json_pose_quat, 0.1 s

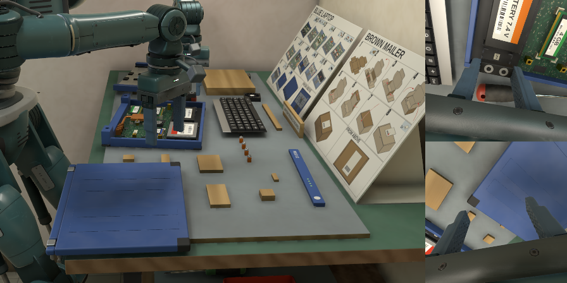R 456 -239 124, 0 0 -100, -36 -93 0, 78. L 402 215 72, 0 1 -100, -99 -17 -1, 43. Base. Camera 707 -1206 506, -15 92 -37, 98 17 3
{"right": {"position": [0.456, -0.239, 0.124], "rotation": [0.001, -0.983, 0.185, -0.001], "gripper": 0.078}, "left": {"position": [0.402, 0.215, 0.072], "rotation": [0.004, -0.764, 0.645, 0.000], "gripper": 0.043}, "base": [0.000, 0.000, 0.000]}

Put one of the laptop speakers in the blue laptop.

{"right": {"position": [0.456, -0.238, 0.124]}, "left": {"position": [0.401, 0.215, 0.058], "rotation": [0.002, -0.762, 0.648, -0.003], "gripper": 0.031}}
